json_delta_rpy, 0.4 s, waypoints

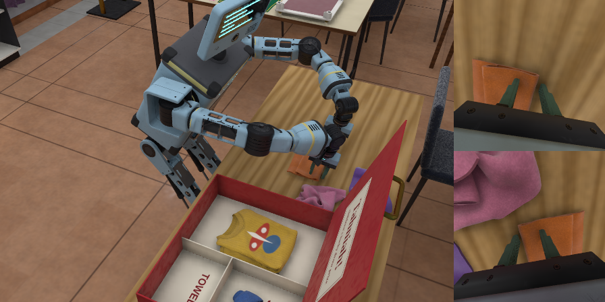R 587 -31 819, -14 -1 -99, -99 -6 14, 41. L 587 181 818, -13 0 -99, 99 -1 -13, 41. Base. Camera 793 -1297 2056, -32 67 -67, 90 44 0

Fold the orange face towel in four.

{"right": {"position": {"x": -0.9, "y": -0.2, "z": -3.6}}, "left": {"position": {"x": -0.1, "y": 0.0, "z": -2.8}}, "base": {"forward": 0.0, "left": -0.1, "turn_left": 0.0}}
